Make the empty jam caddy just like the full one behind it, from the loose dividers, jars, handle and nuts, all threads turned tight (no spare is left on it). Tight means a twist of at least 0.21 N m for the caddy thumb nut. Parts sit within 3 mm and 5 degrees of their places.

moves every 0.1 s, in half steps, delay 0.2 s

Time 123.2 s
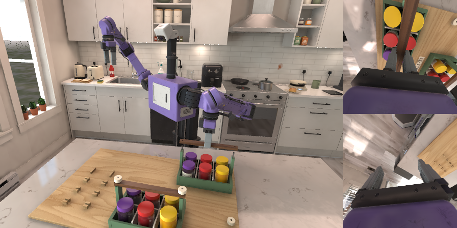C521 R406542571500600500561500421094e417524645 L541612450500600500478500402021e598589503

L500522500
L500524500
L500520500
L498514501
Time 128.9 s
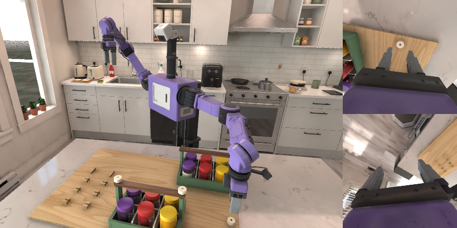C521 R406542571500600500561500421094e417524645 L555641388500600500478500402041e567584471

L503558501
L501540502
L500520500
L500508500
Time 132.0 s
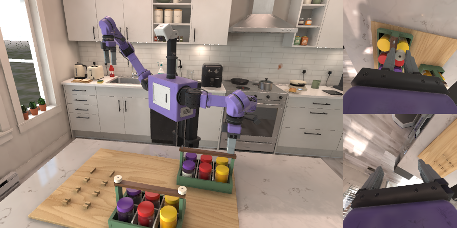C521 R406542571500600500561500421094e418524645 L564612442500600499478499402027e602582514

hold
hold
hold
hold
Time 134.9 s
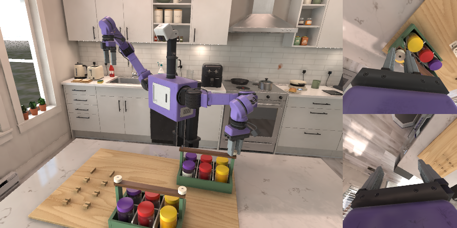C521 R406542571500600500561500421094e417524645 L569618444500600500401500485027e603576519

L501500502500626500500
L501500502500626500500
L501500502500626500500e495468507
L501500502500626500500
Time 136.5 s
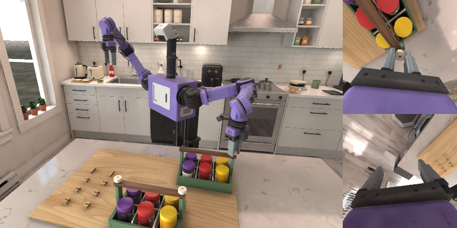C521 R406542571500600500561500421094e417524645 L569618444500600500583500556027e601561522

L500502500500484500510
L500504500500466500509
L500504500500430500500
L500502500500402500500
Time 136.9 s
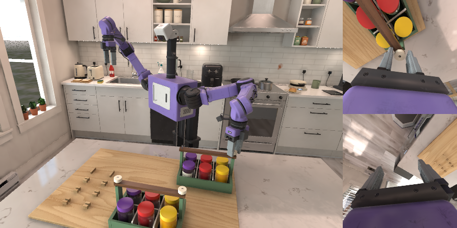C521 R406542571500600500561500421094e417524645 L569619444500600500578500562037e601562522

L500500500500380500500e504516500
L500500500500374500500
L501500502500374500500
L500500500500374500500
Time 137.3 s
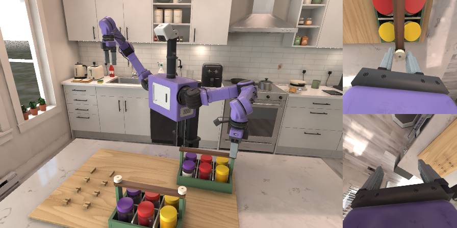C521 R406542571500600500561500421094e417524645 L569619444500600500523500597036e602565521

L500500500500374500500
L500500500500374500500e503518498
L498500501500374500500
L498500501500372500500
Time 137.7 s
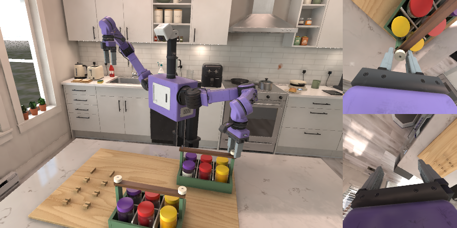C521 R406542571500600500561500421094e417524645 L569619444500600500448500585036e603569521

L498498501500372500500
L500500500500374500500
L500500500500374500500
L500500500500374500500
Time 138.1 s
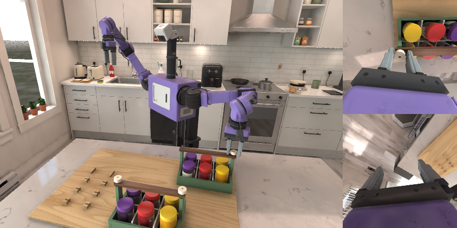C521 R406542571500600500561500421094e418524645 L569619444500600500403500523036e603574520

L500500500500374500500e500526493
L500500500500374500500
L500500500500374500500
L500500500500372500500
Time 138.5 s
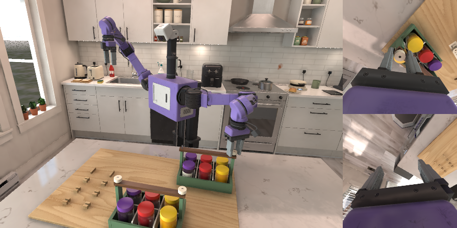C521 R406542571500600500561500421094e418524645 L569619444499600500415499447036e604579519

L500500500502372499500
L500500500502374499500
L500500500502374499500e498526492
L500500500500380500500
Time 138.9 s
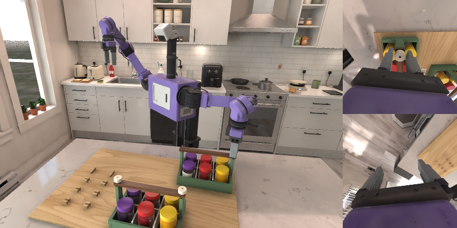C521 R406542571500600500561500421094e417524645 L569619444500600500478500403036e603585518

L500500500500414500500
L498500501500460500481
L498500501500526500500
L501500502500580500500
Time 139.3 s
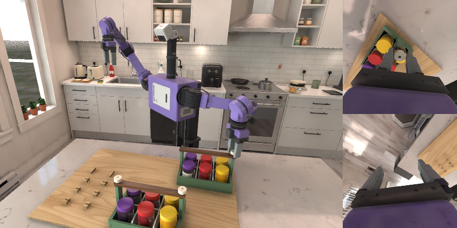C521 R406542571500600500561500421094e418524645 L569619444500600500533500406034e603589517

L500500500500614500500
L500500500500626500500
L500500500500628500500
L500498500500626500500
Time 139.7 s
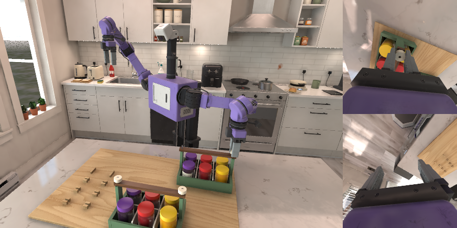C521 R406542571500600500561500421094e418524645 L569619444500600500476500403026e603585518

L501498502499626498500e501462509
L500498500499626498500
L500498500499626498500
L500498500499626498500
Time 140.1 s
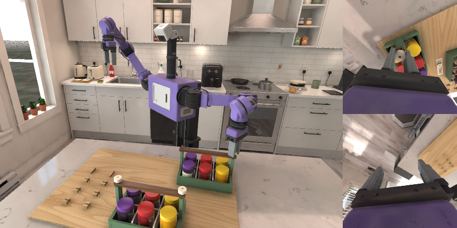C521 R406542571500600500561500421094e417524645 L569619444500600500414500448026e604579519

L500498500500626500500
L500498500500626500500
L500498500500626500500e497466506
L500498500500626500500
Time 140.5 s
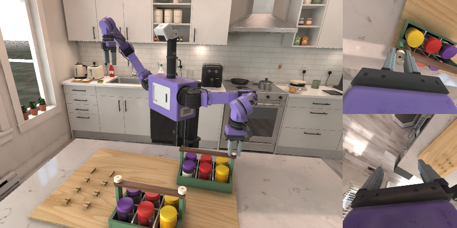C521 R406542571500600500561500421094e417524645 L569619444500600500403500524026e603574520

L500498500500626500500
L500498500500626500500
L500498500500626500500
L500498500500626500500
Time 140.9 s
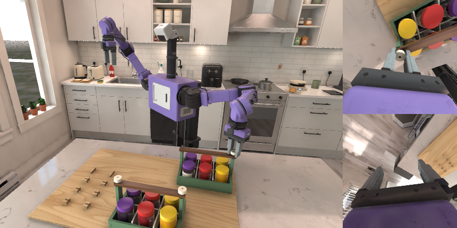C521 R406542571500600500561500421094e417524645 L569619444500600500448500585026e603569521

L500498500500626500500
L500498500500626500500e494474506
L500498500500626500500
L500498500500626500500
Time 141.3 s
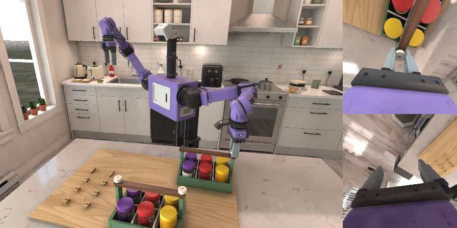C521 R406542571500600500561500421094e417524645 L569619444500600500523500597026e602565521

L500498500500626500500
L500498500500618500500
L500498500500582500500
L500498500500542500500
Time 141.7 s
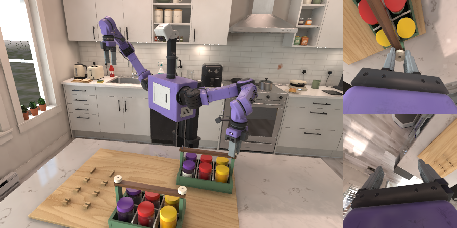C521 R406542571500600500561500421094e418524645 L569619444500600500584500554026e601562522

hold
hold
hold
hold
